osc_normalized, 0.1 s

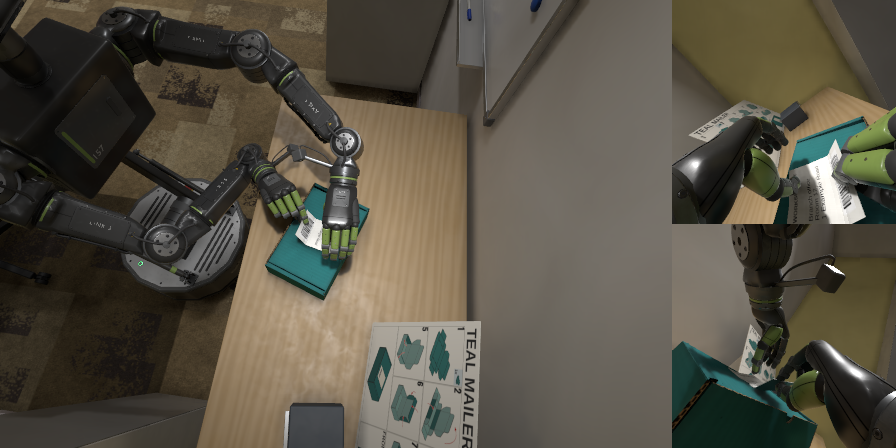R 582 5 898, 75 -52 -41, 34 -23 91, 0, tips 15 42 122, 20 51 124, 7 45 63, -10 43 56, -22 42 51. L 664 -29 916, 13 -47 -87, -26 83 -49, 50, tips 15 -14 124, 21 -79 125, 4 -80 125, -12 -80 121, -28 -82 109. Base. Camera 747 -278 1689, -11 36 -93, 93 38 4

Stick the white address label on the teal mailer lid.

[0.000, 0.000, 0.000, 0.000, 0.000, 0.000, 1.00, 0.000, 0.000, 0.000, 0.000, 0.000, 0.000, 0.000, 0.000, 0.000, 0.000, 0.000, 0.000, 0.000, 0.000, 0.000, 0.002, -0.001, -0.030, 0.000, 0.000, 0.000, -0.04, 0.000, 0.000, 0.000, 0.000, 0.000, 0.000, 0.000, 0.000, 0.000, 0.000, 0.000, 0.000, 0.000, 0.000, 0.000, 0.000, 0.000, 0.000]
